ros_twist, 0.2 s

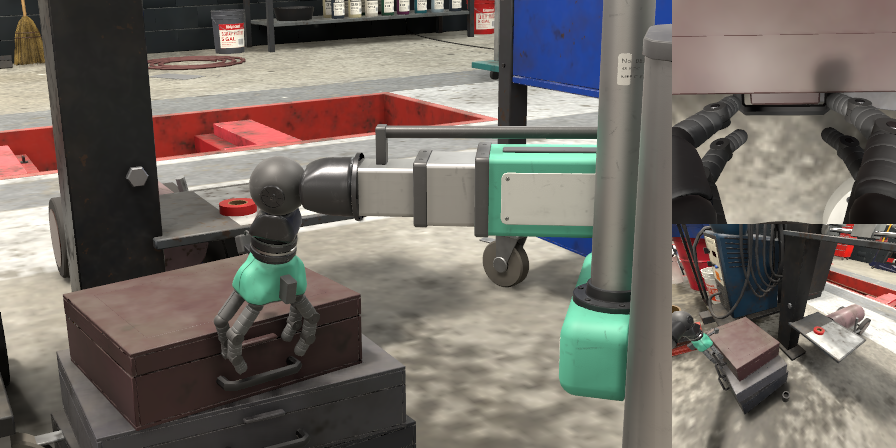R -7 624 313, 14 20 -97, 80 -59 0, 77, tips 18 -46 146, 18 46 147, -18 45 146, -18 -46 146. Camera -1083 115 827, 90 33 -28, 34 -94 -3

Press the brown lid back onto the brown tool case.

twist: {linear: {x: 0.000, y: 0.000, z: 0.109}, angular: {x: 0.00, y: 0.00, z: 0.00}}
gripper: {position: 0.076}
thumb: {thumb_x: 0.000, thumb_y: 0.000, thumb_z: 0.000}
index: {index_x: 0.000, index_y: 0.000, index_z: 0.000}
middle: {middle_x: 0.000, middle_y: 0.000, middle_z: 0.000}
ring: {ring_x: 0.000, ring_y: 0.000, ring_z: 0.000}
